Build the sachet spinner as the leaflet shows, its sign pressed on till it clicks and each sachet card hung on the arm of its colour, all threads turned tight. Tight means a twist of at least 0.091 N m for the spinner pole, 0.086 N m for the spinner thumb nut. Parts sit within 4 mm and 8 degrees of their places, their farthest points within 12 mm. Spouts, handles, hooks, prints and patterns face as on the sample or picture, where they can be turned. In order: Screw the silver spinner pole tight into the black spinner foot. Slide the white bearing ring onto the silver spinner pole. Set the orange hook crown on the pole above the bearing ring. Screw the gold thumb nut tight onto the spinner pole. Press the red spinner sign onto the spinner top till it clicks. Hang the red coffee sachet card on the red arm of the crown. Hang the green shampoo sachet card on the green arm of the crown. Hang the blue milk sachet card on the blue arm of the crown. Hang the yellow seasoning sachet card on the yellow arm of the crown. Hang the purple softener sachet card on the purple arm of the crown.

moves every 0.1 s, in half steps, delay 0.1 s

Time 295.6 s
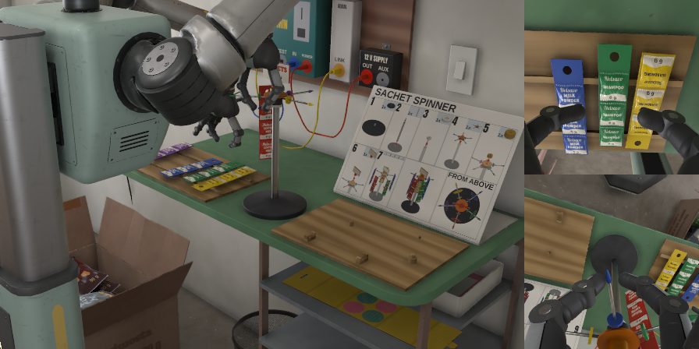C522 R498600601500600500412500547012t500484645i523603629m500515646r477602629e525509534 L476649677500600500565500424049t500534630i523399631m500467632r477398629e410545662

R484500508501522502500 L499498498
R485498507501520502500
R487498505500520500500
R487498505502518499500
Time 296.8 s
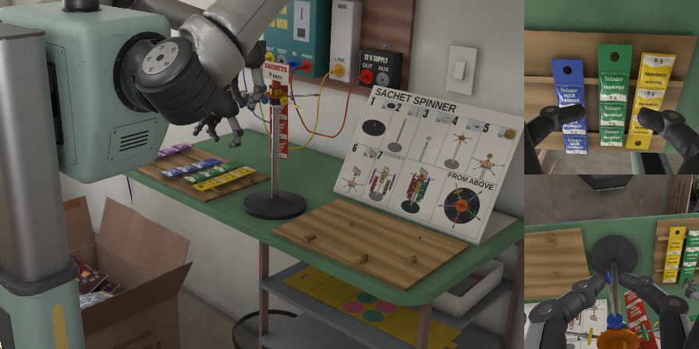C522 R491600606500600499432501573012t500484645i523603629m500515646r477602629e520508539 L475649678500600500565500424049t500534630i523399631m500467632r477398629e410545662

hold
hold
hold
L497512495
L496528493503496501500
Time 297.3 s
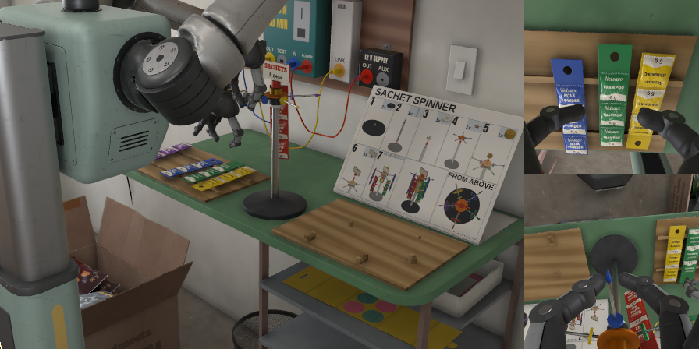C522 R491600606500600500432500573012t500484645i523603629m500515646r477602629e520508539 L476649678500600500565500424049t500534630i523399631m500467632r477398629e410546662

L497548490505494501500
L496562489507494503500
L495558491
L499544494503498501500
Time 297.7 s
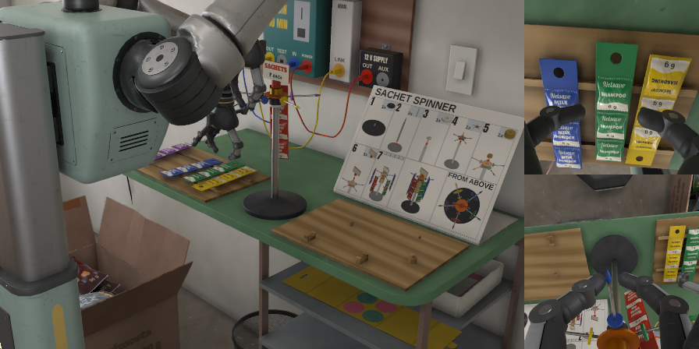C522 R491600606500600500432500573012t500484645i523603629m500515646r477602629e520508539 L475661676498600503568504427049t500534630i523399631m500467632r477398629e412553662

L498528497
R498498497 L498516497
hold
R500500500500502500500 Lt500502502
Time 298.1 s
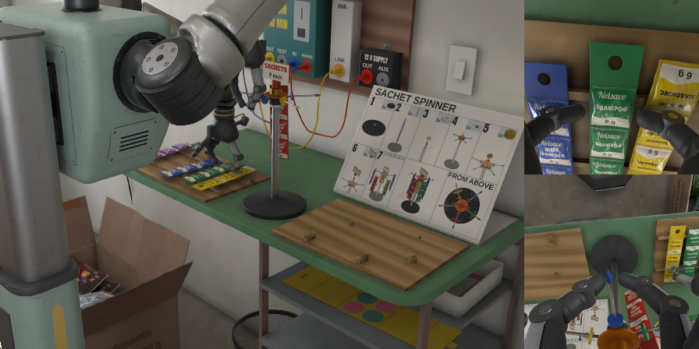C522 R491600606500600500432500573012t500484645i523603629m500515646r477602629e520508539 L475665676499600504569504427048t500533628i523399631m500467632r477398629e413555662

L499508498
L499508498t500503503
Lt500504504
Lt500496502i500498498m500503499
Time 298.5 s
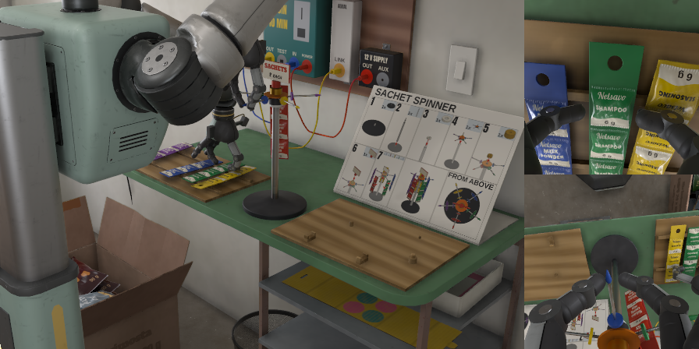C522 R491600606500600500433500574012t500484645i523603629m500515646r477602629e520508540 L475665676499600503569503427047t500532628i523399631m500467632r477398629e413555662

Lt500494501m500505499
Lt500494501
Lm500504500
Lt500497501m500505500
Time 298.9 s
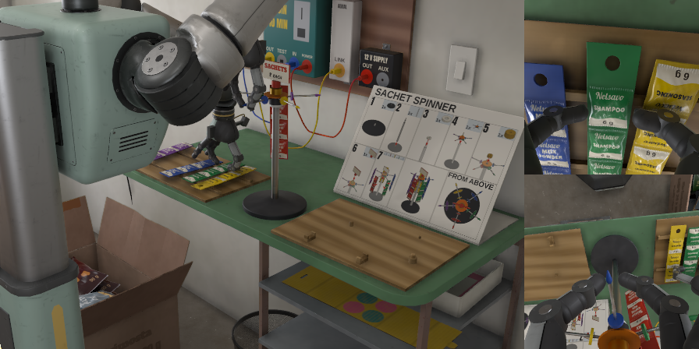C522 R491600606500600500433500574012t500484645i523603629m500515646r477602629e520508540 L475665676499600503569503427039t500528628i523400631m500471631r477398629e413555662

Lt500498501m500505500
Lt500498501m500505499
Lt500502501m500502499
Lt500501500i500499499m500505498r500502502
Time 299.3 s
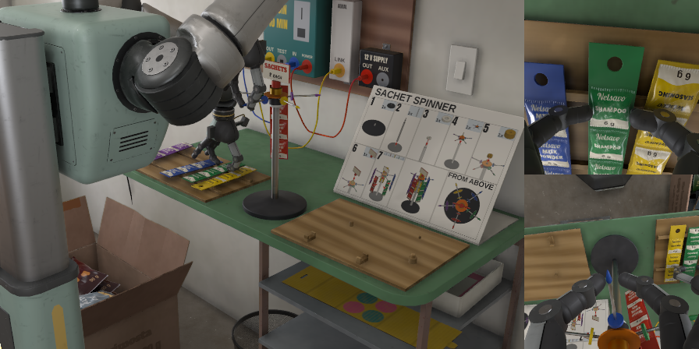C522 R491600606500600500433500574012t500484645i523603629m500515646r477602629e520508540 L475666676499600503569503427034t500526628i523400631m500475631r477398629e413555662

Lt500499500i500502501m500506498r500506505
R499496498 L496502498t500497500i500504503m500507498
R499488498 L496498498i500505504m500508497r500506505
R503476493500494500500 L497490499t500495500i500504503m500509497r500506505
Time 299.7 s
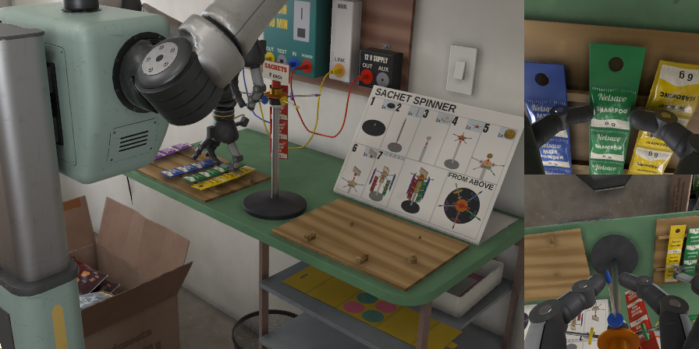C522 R491600606500600500433501574012t500484645i523603629m500515646r477602629e520507539 L475666676499600504569503427033t500527628i523406636m500476631r477403633e413555662

R511466487500482500500 L497478499t500495499i500503502r500507505
R522466478500466500500 L498464497500498500500t500494498r500507505
R538478470500444500500 L496456493499492498500i500501500r500506504
R549492468500430500500e511486461 L493452492498476492500r500506504
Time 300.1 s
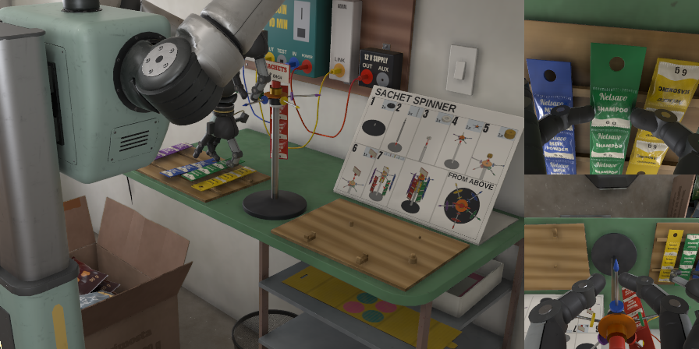C522 R495594603500600500419500559012t500484645i523603629m500515646r477602629e521504533 L474661676499600504570504429033t500527629i523412641m500476631r477410639e411551662

R556498473500426500500e506486464 L488450488493450485500
R559500481500426500500e504490472 L482452485489432481500
R558500491499424498500 L476456484485426479500
R558498500499424498500 L476462484481426481500
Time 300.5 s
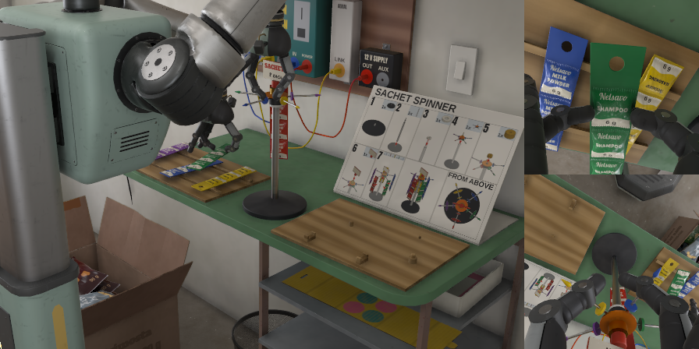C522 R507593599500600500400500507012t500484645i523603629m500515646r477602629e522501525 L472650674510600499592491461033t500527629i523416643m500476631r477415642e394550666

R558500507499424498500 L475468482477424481500e418512507
R550510510500438500500 L477472481474424483500
R529528506500464500500 L480472482472426484500
R514534501502482499500 L480474482468428486500
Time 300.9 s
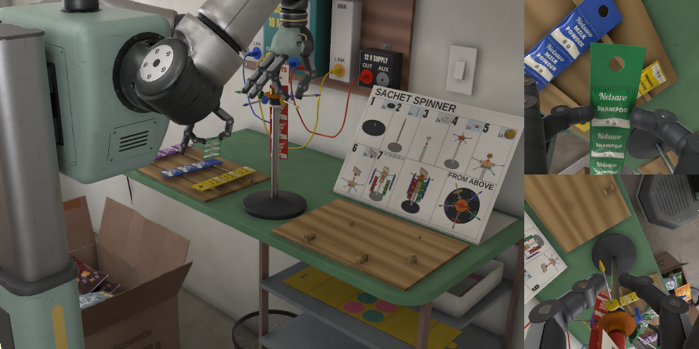C522 R519595601499600500409499459012t500484645i523603629m500515646r477602629e522501527 L467643670526596492595476520033t500527629i523416643m500476631r477415643e375554667

R503526498 L480476482464428487500
R500514496 L480478479462430488500
R498504497 L482476478459432490500
L484476477457434491500e440510485
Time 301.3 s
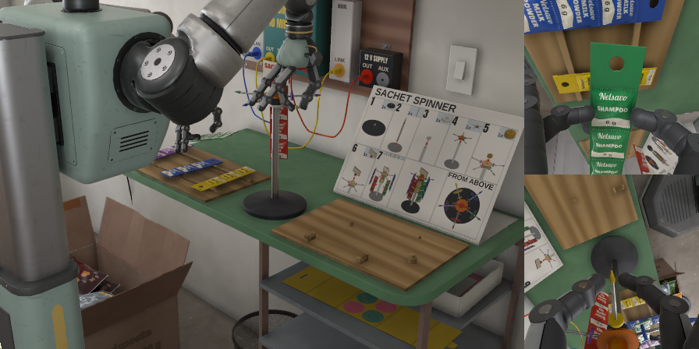C522 R520600601500600500411500454012t500484645i523603629m500515646r477602629e523503527 L463638666542589485567481572033t500527629i523416643m500476631r477415643e359559664

L487478478454434493500e446510481
L489480478450436495500
L488482477449438496500
L490478476446440495500
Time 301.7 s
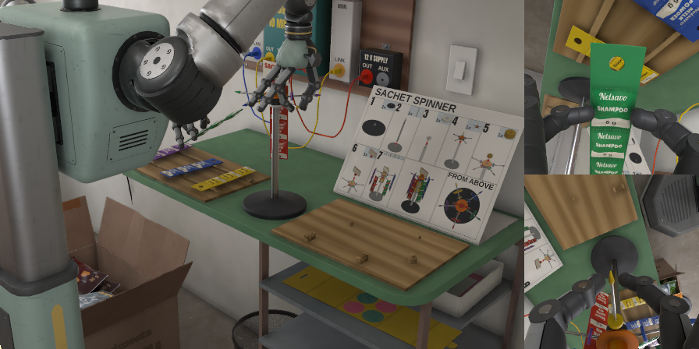C522 R520600601500600500411500455012t500484645i523603629m500515646r477602629e523503527 L460633662556580478524510597033t500527629i523416643m500476631r477415643e346562660

L492478475444442496500
L495480475441446498500
L496480474439448499500t500493497i500496497m500508498r500499499
L498482473437450500500
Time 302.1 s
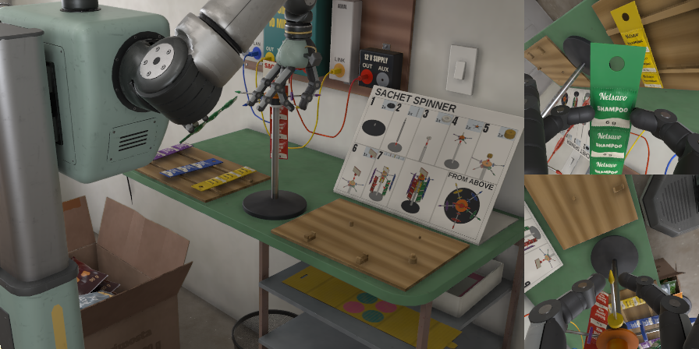C522 R519600601500600500411500455012t500484645i523603629m500515646r477602629e523503527 L459629657568568473484551585033t500527629i523416643m500476631r477415643e337564655

L500482472436454501500r500500499
L500482472434456502500t500494497r500502501
L499482471429458503500r500504502
L501482471429462503500m500510496r500505502
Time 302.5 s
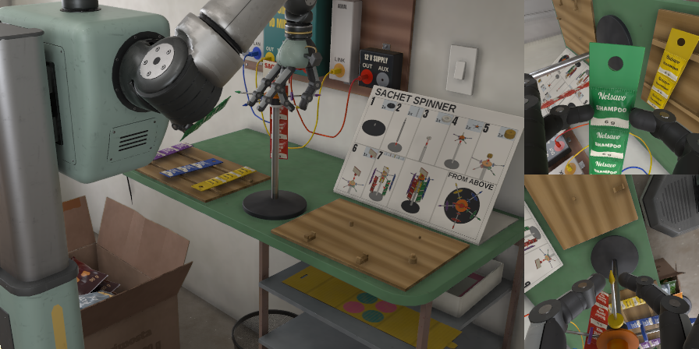C522 R520600601500600500411500455012t500484645i523603629m500515646r477602629e523503527 L459625652578554468460582540033t500526628i523417643m500475632r477416642e331565651

L503482470428464504500
L505482469426468505500r500503501
L505482469424470506500
L505482469422474507500
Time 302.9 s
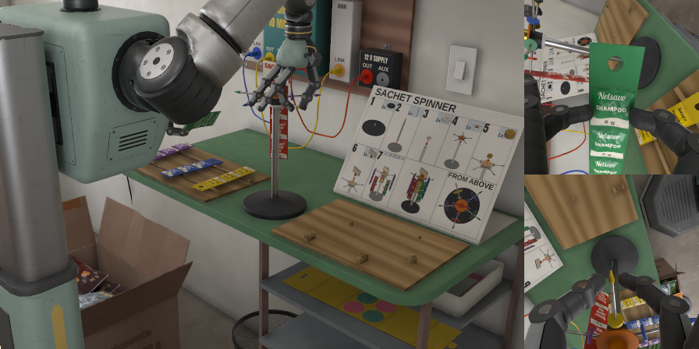C522 R520600601500600500411500455012t500484645i523603629m500515646r477602629e523503527 L460621646586537464454587480033t500526628i523417643m500475632r477421644e328566649

L505482466422478507500
L509480464422480507500
L512480462424484509500
L514480461422488510500
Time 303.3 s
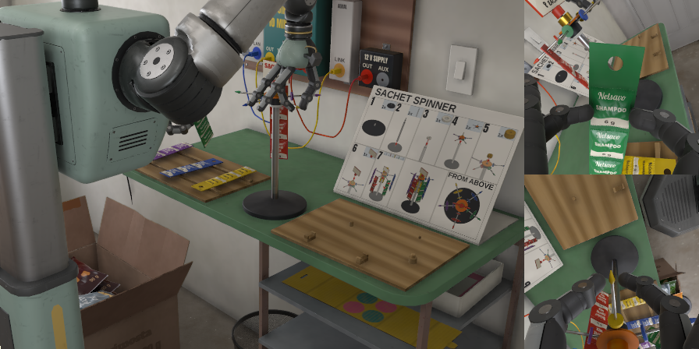C522 R520600601500600500411500455012t500484645i523603629m500515646r477602629e523503527 L461617639590519462458556429033t500526628i523417643m500475632r477421644e328568649

L520478460419490509500
L529480464430494507500e535518523
L542486473449498505500e546518531
L545490482469500502500
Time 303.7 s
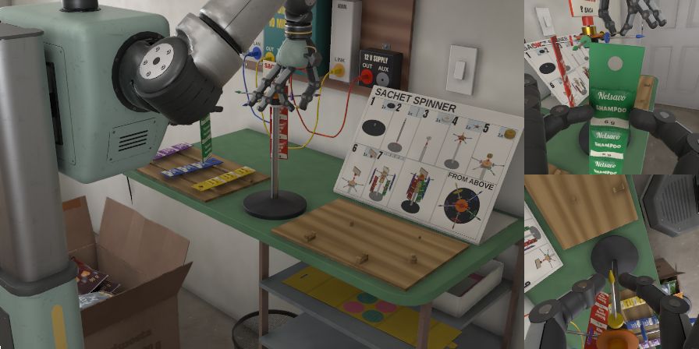C522 R519600601500600500411500455012t500484645i523603629m500515646r477602629e523503527 L467612631592503460460507409033t500526628i523417643m500475632r477421644e335571653

L533498489
L517498494
hold
hold
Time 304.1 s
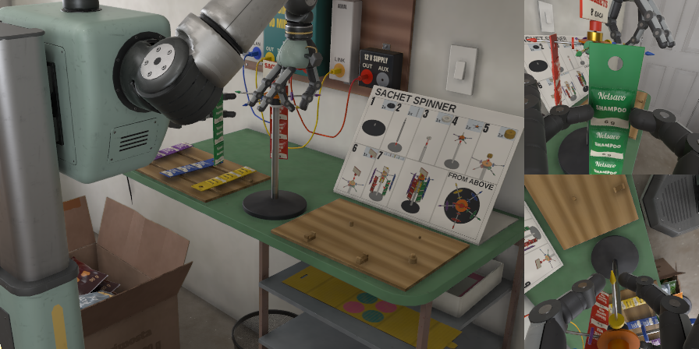C522 R520600601500600500411500455012t500484645i523603629m500515646r477602629e523503527 L473612630592500460460499408033t500526628i523417643m500475632r477421644e339573655

L501498497
hold
hold
hold
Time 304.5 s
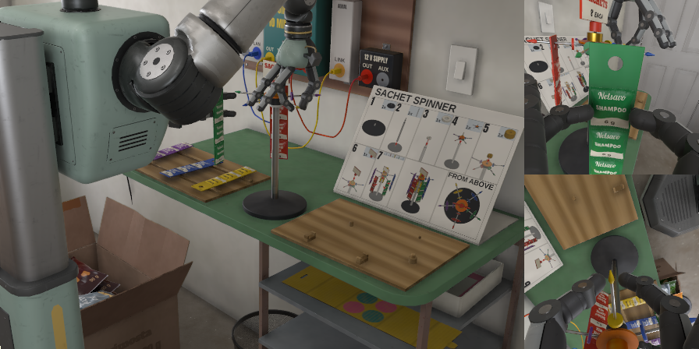C522 R520600601500600500411500455012t500484645i523603629m500515646r477602629e523503527 L473612630592500460460499408033t500526628i523417643m500475632r477421644e339573656

L499500498
hold
hold
hold
L505498504501498502500
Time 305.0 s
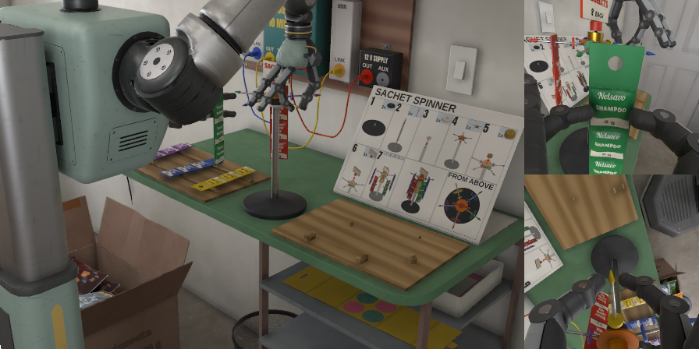C522 R520600601500600500411500455012t500484645i523603629m500515646r477602629e523503527 L473612630592500460460499408033t500526628i523417643m500475632r477421644e339573656

L510498513502496503500
L515500526504496507500
L521500534506494510500
L529498525507494508500
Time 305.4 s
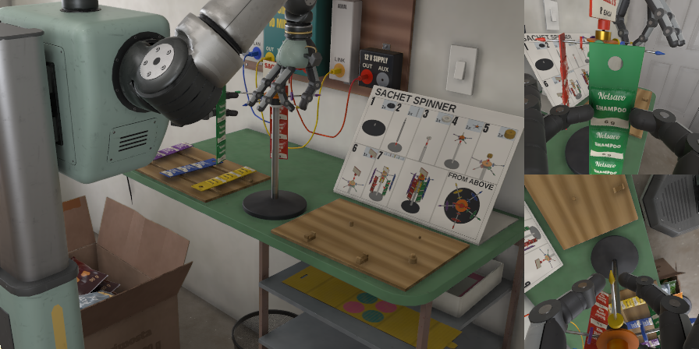C522 R520600601500600500411500455012t500484645i523603629m500515646r477602629e523503527 L476612635593504463463499407033t500526628i523417643m500475632r477421644e340572656

L536498509505496504500
L534500494502498503500
L531498486
L531498481
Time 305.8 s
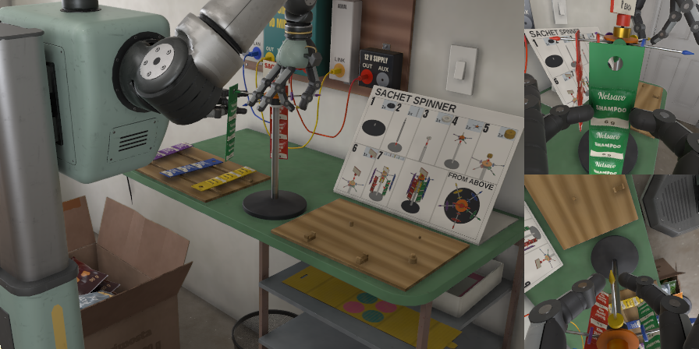C522 R520600601500600500411500455012t500484645i523603629m500515646r477602629e523503527 L483612637593508465465500406033t500526628i523417643m500475632r477421644e346574659

L530500480
L526502482e536502513
L524504486e532504511
L521502488
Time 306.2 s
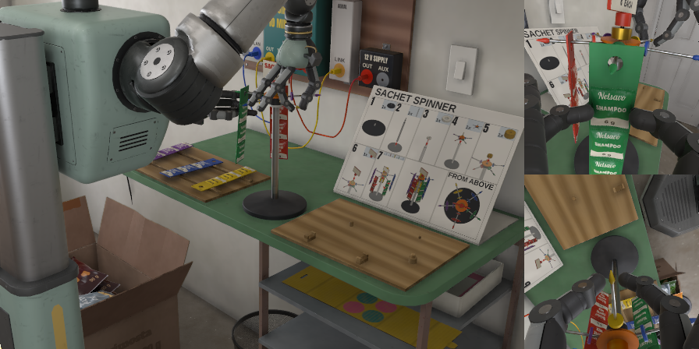C522 R520600601500600500411500455012t500484645i523603629m500515646r477602629e523503527 L489613633593508465465500406033t500526628i523417643m500475632r477421644e353575662

L513502490
hold
hold
hold
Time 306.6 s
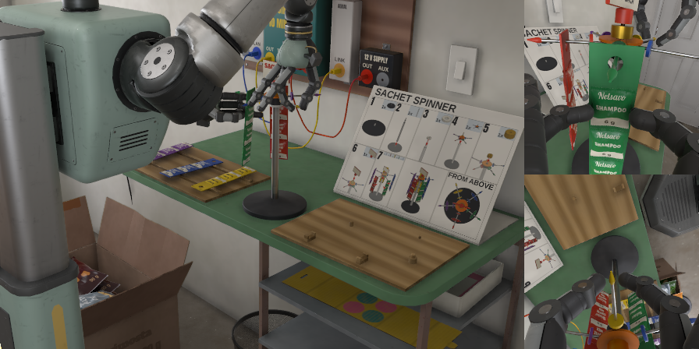C522 R520600601500600500411500455012t500484645i523603629m500515646r477602629e523503527 L492613632593508465465500406033t500526628i523417643m500475632r477421644e354576662

hold
Lt500496499i500496497m500508497r500501501
Lt500499499i500498499m500503499r500501500
Lt500501500i500499500m500499500r500500499
Lr500499500
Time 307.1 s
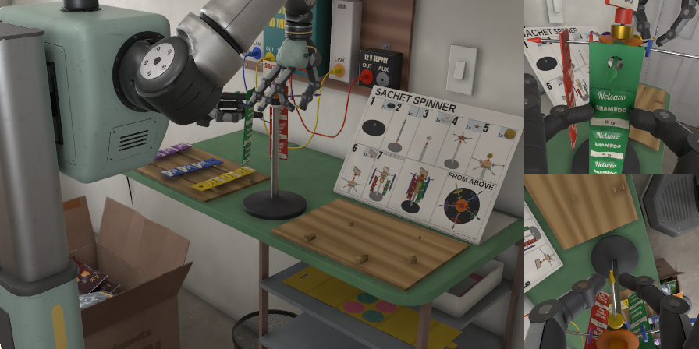C522 R520600601500600500411500455012t500484645i523603629m500515646r477602629e523503527 L492613632593508465465500406033t500526628i523416643m500475632r477422645e354576662

Lt500501500m500498500r500499500
Lt500503500i500494496m500496499r500492496
Lt500507500i500490493m500494499r500486492
Lt500508502i500490493m500493500r500484490
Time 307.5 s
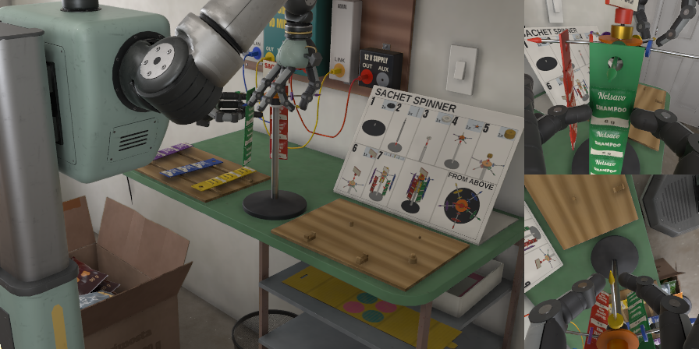C522 R520600601500600500411500455012t500484645i523603629m500515646r477602629e523503527 L492613632593508465465500406039t500528628i523412641m500472631r477415641e354576662

Li500490492m500495500r500485490
Lt500503501i500490492r500490492
Li500492493m500499500r500493495
Lr500496497
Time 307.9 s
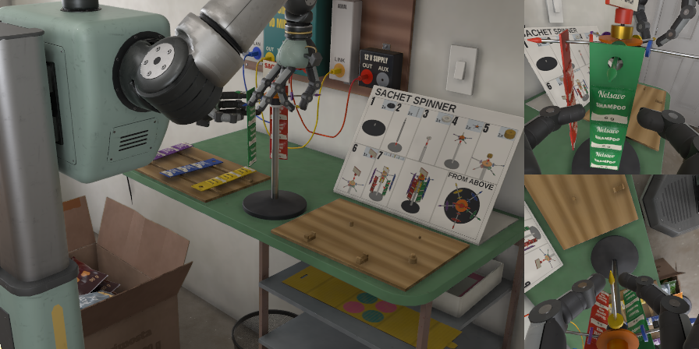C522 R520600601500600500411500455012t500484645i523603629m500515646r477602629e523503527 L492613632593508465465500406049t500534630i523401632m500467632r477400631e354576662

L498500497i500497498
L491498501
R498500497500502500500 L483498506
R497498495500504500500 L469498514
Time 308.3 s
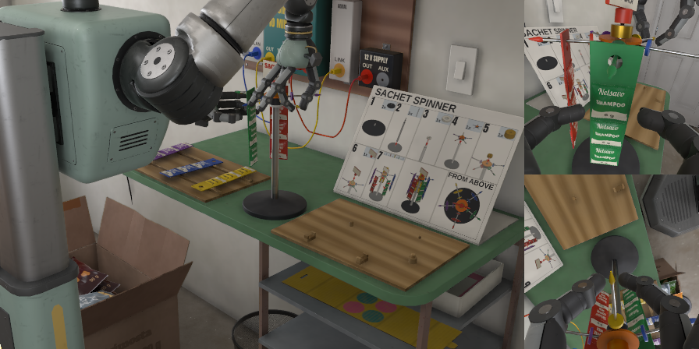C522 R520600601500600500411500455012t500484645i523603629m500515646r477602629e523503527 L490613633593508465465500406049t500534630i523397629m500467632r477398629e352575661

R494498494500506500500 L456498520503500501500
R494498494500506500500 L448500526518502499500
R493500492500508500500 L448502529535504496500
R493500492500512500500 L455506530555508495500
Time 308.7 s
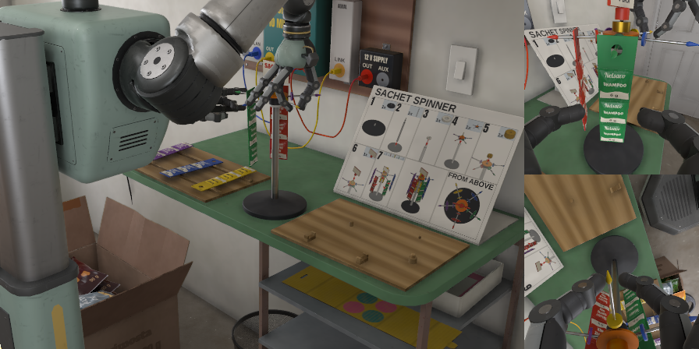C522 R518600600500600500408500460012t500484645i523603629m500515646r477602629e524503527 L479614639593512466464513408049t500534630i523398629m500467632r477398629e342572657

R490500492500514500500 L465508528571514495500
R489498493500514500500 L474508527577518496500
R487498494500516500500e496498500 L479508527577518496500
R486500492500518500500 L482510525577522496500
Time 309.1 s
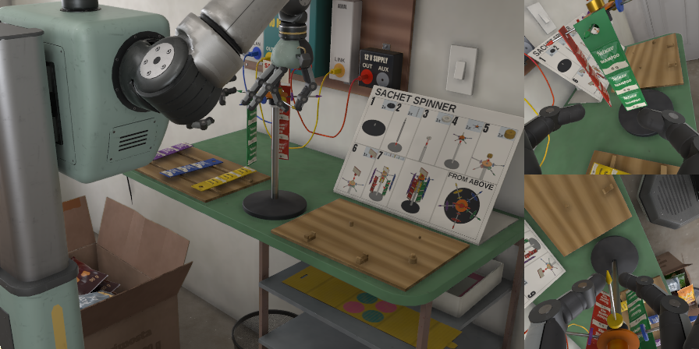C522 R516600600500600500404500470012t500484645i523603629m500515646r477602629e524503527 L473616646590528466457561433049t500534630i523398629m500467632r477398629e337568655

R483500491500520500500 L485512521577526496500
R481498492500522500500 L487510522576530494500
R483498494501522502500 L490510522574532495500e510482508
R483500494501522502500 L491512520571534497500
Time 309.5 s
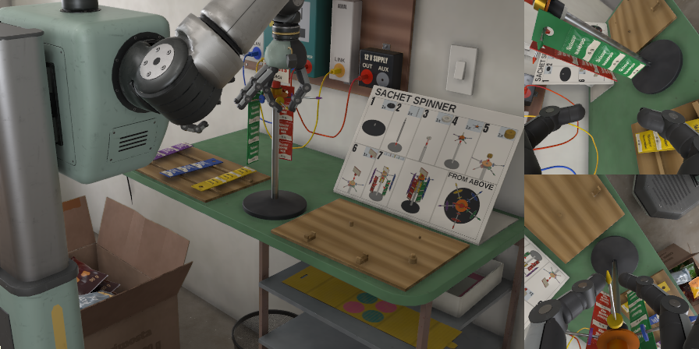C522 R512600599500600500401500486012t500484645i523603629m500515646r477602629e524504527 L469620651584543468451586487049t500534630i523398629m500467632r477398629e337565655

R483500494500522500500 L492512519571538497500
R481498495500522500500 L492512519569540498500
R480498498500522500500 L493510520569542498500
R480498498502522499500 L493510520567546499500
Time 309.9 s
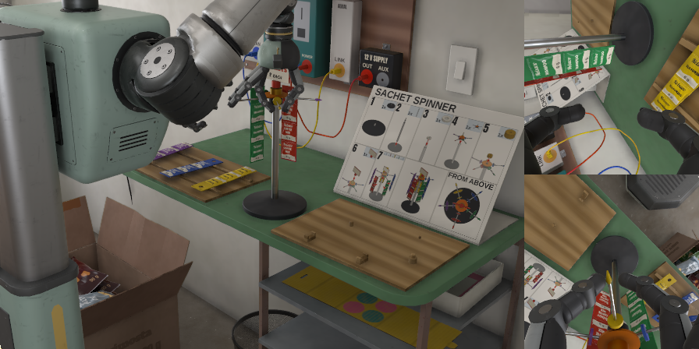C522 R508600598500600500400500503012t500484645i523603629m500515646r477602629e525504528 L468623656576558472457578546049t500534630i523398629m500467632r477398629e340563657

R480498498500522500500 L493512520566548500500
R481500500501524502500 L495512519561552501500
R481500500500524500500 L494512517559554502500
R482500501500522500500e493500511 L496512516558556503500
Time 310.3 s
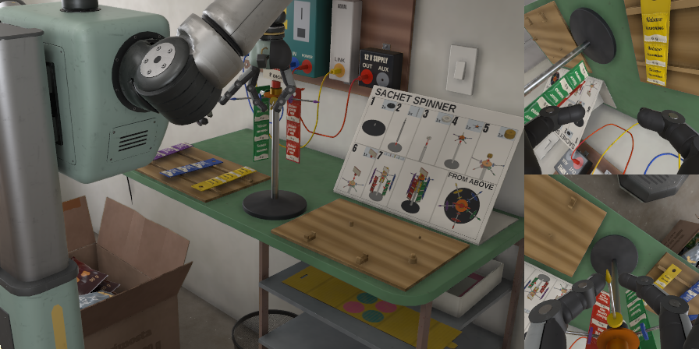C522 R504600599500600500402500521012t500484645i523603629m500515646r477602629e525505529 L466626661566571475484545588049t500534630i523398629m500467632r477398629e346560660

R480498502500522500500 L495512519556558504500e543474516
R482498501500522500500 L495512519553560503500e540472516
R483498503501522502500 L495510519551562504500
R483498503501522502500 L494512517548562506500
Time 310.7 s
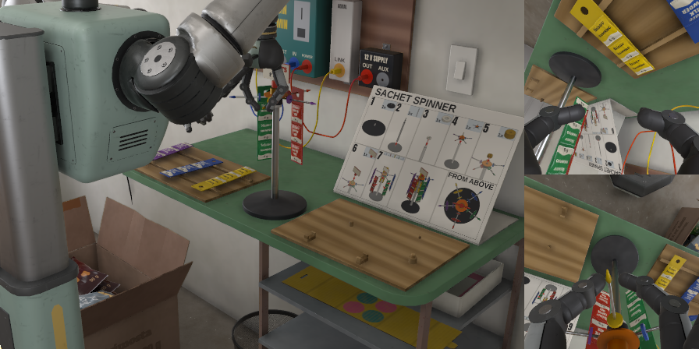C522 R500600600500600500407500537012t500484645i523603629m500515646r477602629e524505531 L465630666553582480527506596049t500534630i523398629m500467632r477398629e355555663

R483498503502522499500 L495512519546564507500
R483500506500522500500 L495512519542568508500
R483500506500522500500 L495512519540570509500e552470509
R485498507500522500500 L493514520538570510500e552468506
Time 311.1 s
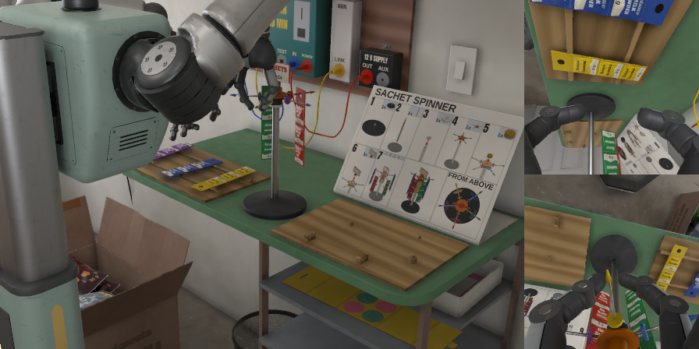C522 R496600602500600500415500553012t500484645i523603629m500515646r477602629e523506534 L463633671539591485570481569049t500534630i523398629m500467632r477398629e364549665

R487498505500520500500 L493512520535570512500
R487498505501518502500 L493514520531572512500
R488498507503518501500 L495516522529574513500
R490500506502516499500 L494518525527574514500
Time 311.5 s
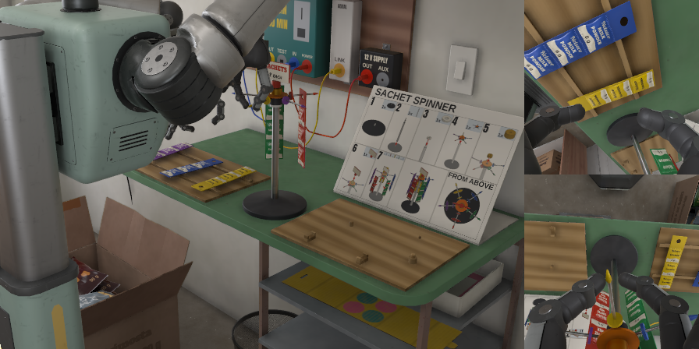C522 R493600604500600500424500565012t500484645i523603629m500515646r477602629e522507537 L462637676524597491596478516049t500534630i523398629m500467632r477398629e375544666

R490500503500514500500 L494518525523576514500e561492501
R492498502500510500500 L492520526519576516500e563498500
R494498501500508500500 L492524526517574517500e563508500
R496498500500508500500 L494526525513570518500e559508497
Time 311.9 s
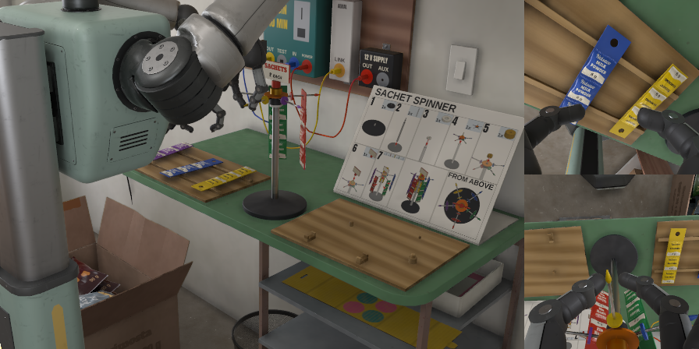C522 R492600606500600500430500571012t500484645i523603629m500515646r477602629e521508539 L460642683508600497591491459049t500534630i523398629m500467632r477398629e387543666

R497498499500506500500 L495530522509562515500
R499498498500504500500 L496526512505536509500
R497498499 L498520501
L499510498
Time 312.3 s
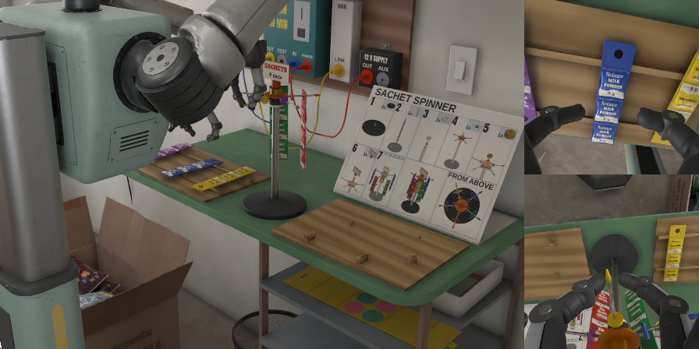C522 R491600606500600500432500574012t500484645i523603629m500515646r477602629e520508540 L459648686500600500575500434049t500534630i523398629m500467632r477398629e395545665

hold
hold
hold
hold
hold
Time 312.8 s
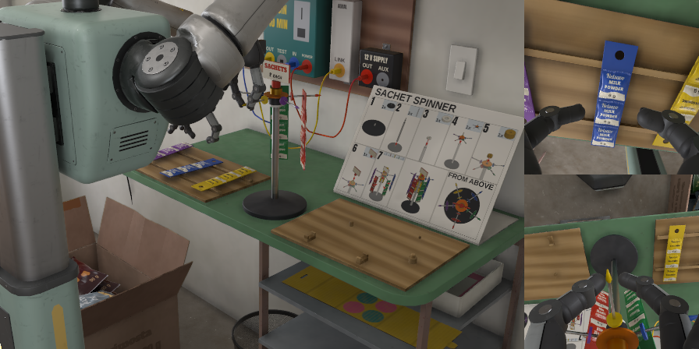C522 R491600606500600500432500574012t500484645i523603629m500515646r477602629e520508540 L459649686500600500575500434049t500534630i523398629m500467632r477398629e395545665

L498496497
hold
hold
hold
L500506496501502502500
